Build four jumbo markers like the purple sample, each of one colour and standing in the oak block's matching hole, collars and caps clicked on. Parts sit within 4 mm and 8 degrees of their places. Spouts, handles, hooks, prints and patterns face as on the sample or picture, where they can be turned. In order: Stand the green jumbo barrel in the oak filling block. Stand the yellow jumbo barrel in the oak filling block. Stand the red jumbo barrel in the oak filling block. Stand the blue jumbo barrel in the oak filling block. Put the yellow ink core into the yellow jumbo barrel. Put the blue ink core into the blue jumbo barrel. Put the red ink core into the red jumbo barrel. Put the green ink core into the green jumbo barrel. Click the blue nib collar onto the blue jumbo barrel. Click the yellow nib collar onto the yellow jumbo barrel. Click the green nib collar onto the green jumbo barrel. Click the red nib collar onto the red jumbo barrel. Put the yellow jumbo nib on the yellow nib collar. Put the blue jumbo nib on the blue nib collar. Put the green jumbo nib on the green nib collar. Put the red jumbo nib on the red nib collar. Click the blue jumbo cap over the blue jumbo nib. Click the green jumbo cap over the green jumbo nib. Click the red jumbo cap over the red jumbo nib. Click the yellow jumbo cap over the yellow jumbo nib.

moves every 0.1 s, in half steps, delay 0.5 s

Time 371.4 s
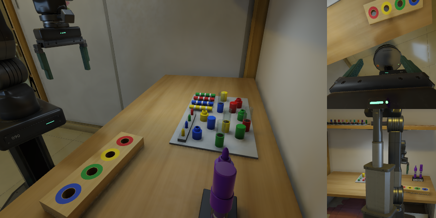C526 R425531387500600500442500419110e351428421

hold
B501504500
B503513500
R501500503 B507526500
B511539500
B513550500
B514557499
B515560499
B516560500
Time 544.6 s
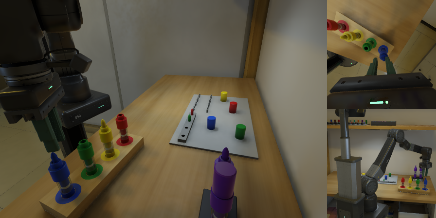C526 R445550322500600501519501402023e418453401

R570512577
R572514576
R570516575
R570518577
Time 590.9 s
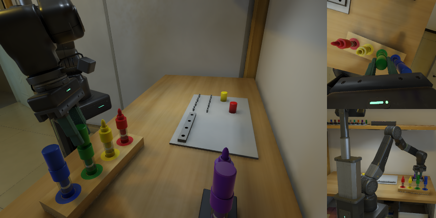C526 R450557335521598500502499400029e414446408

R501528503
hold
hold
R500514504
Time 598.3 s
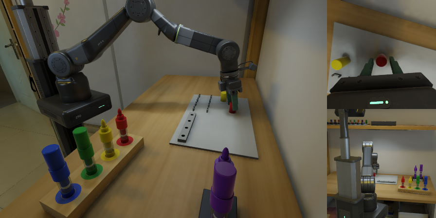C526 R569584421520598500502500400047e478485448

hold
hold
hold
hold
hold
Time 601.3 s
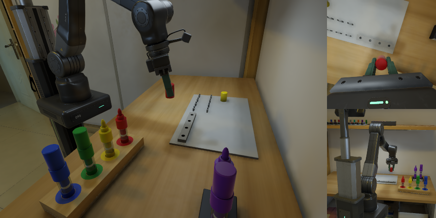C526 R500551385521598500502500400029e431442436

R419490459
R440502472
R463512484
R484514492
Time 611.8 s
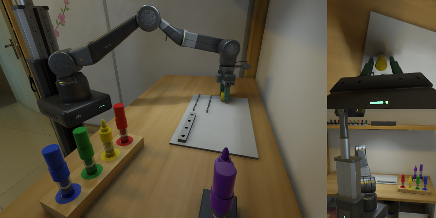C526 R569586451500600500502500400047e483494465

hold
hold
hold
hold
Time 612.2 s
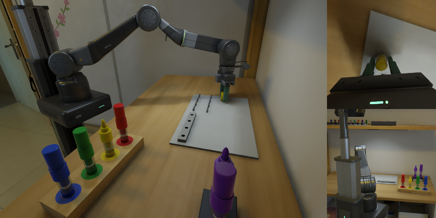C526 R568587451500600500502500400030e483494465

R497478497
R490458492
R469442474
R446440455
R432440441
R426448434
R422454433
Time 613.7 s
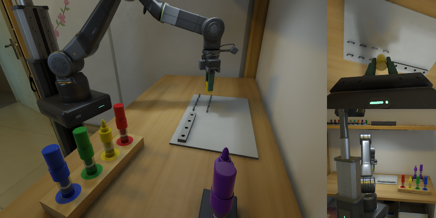C526 R543564428501600500502500400029e463463453

R418472427
R419474430
R419474430499500502500
R417476429
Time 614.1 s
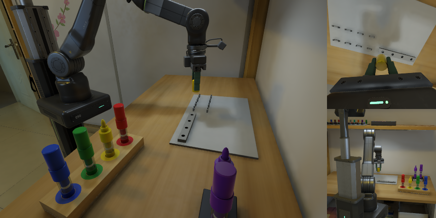C526 R526558413501600500502500400029e452453446

R417478429
R418478427
R420480428
R419482430
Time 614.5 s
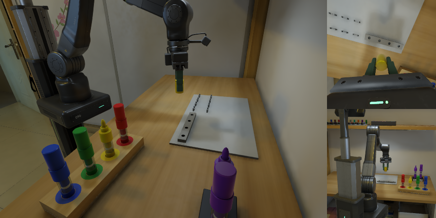C526 R509552397501600500502500400029e441446440

R417484429
R416484427
R417488429
R421494430
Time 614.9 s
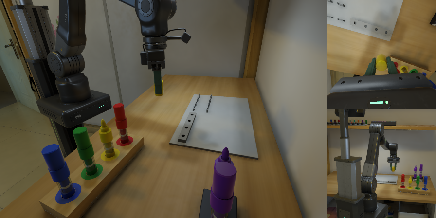C526 R491547381500600500502500400029e431442434

R427498437
R444508454
R465514472
R483516487
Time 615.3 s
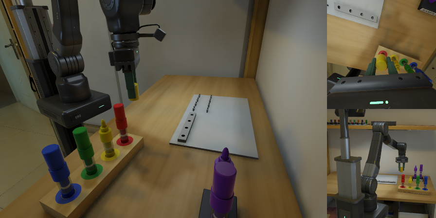C526 R474544365500600500502500400029e423440429

R494512498
R499508502
R501504503
R499502502
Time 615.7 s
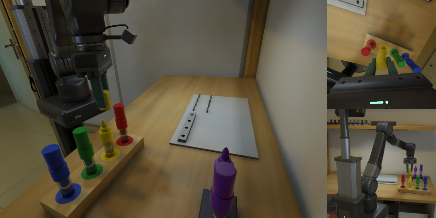C526 R459544352500600500502500400029e418440422

R499502502
hold
hold
hold
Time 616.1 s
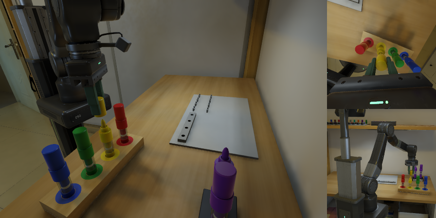C526 R457547350500600500502500400029e418441420

hold
hold
R500498504
hold
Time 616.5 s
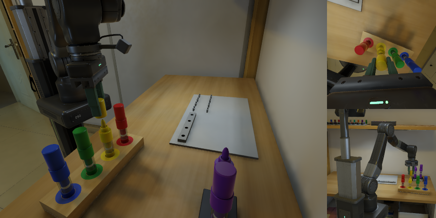C526 R457548350500600500502500400029e418442420

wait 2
R499512502
R497528503
R497534503503500499500
R499532504
R499524502
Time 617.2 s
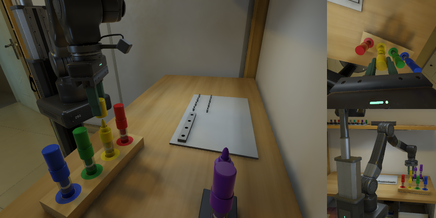C526 R457548350500600500502500400029e418442420

R499514502
R497506501
R499504502
R499502502
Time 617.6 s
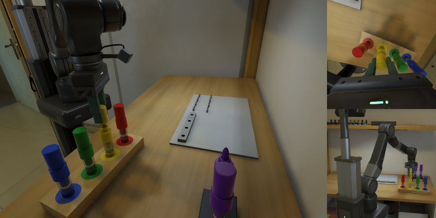C526 R457553351500600501502501400029e420443418

hold
hold
R499506502
R499512502
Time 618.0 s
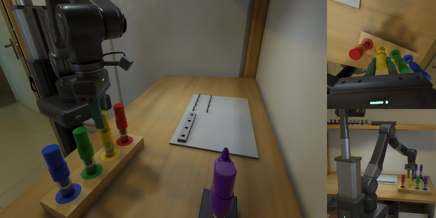C526 R457557351500600501502501400029e421444417

R499516502
R499516502
R499522504
R499528504
R499528504
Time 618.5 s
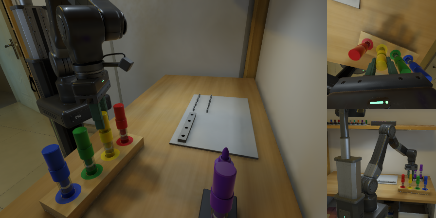C526 R457558351500600501502501400029e421444417

hold
hold
R499514502
R499500502500500500513
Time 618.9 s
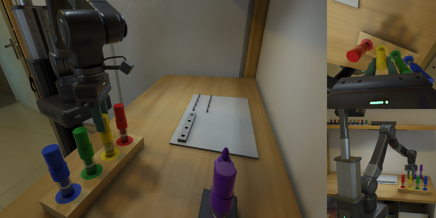C526 R457559351501600500502500400029e422445416

R499498502500500500500
hold
hold
hold
hold
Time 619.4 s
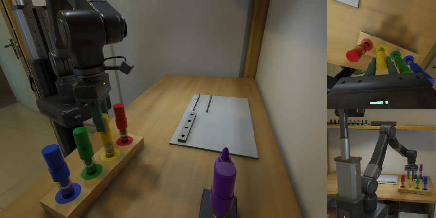C526 R457559351500600500502500400029e422445416

R499478502
R497454503
R494432504
R485424505
R460430515
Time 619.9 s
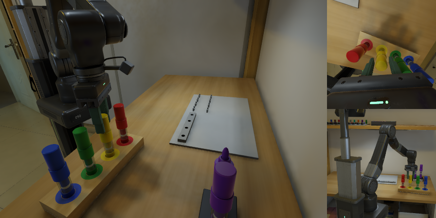C526 R457559351500600500502500400042e422445416

R436446523
R438466524
R453484519
R475494510
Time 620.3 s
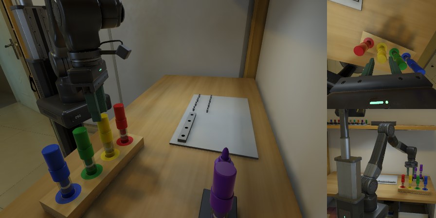C526 R456548351501600500502500400042e419442420

hold
hold
hold
hold
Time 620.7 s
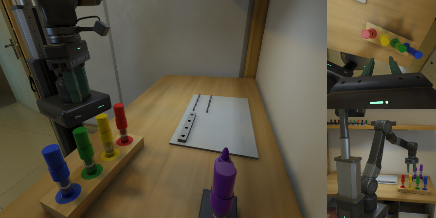C526 R445539355501600500502500400042e409436427

hold
hold
hold
hold
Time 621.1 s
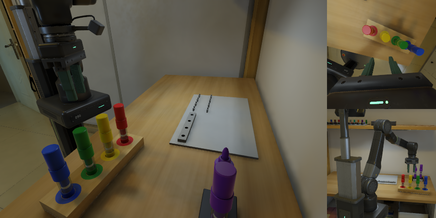C526 R443538356501600500502500400042e407435429

hold
hold
hold
hold
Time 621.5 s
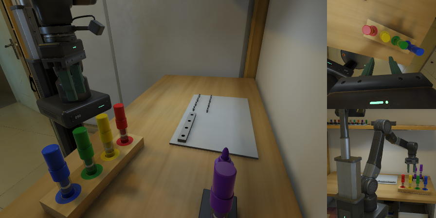C526 R443538356501600500502500400042e408435429

hold
hold
hold
hold
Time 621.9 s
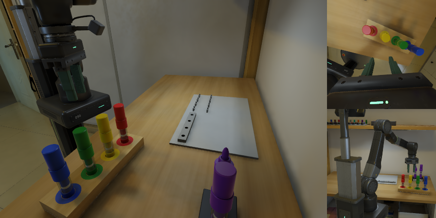C526 R443538356501600500502500400042e408435429

done
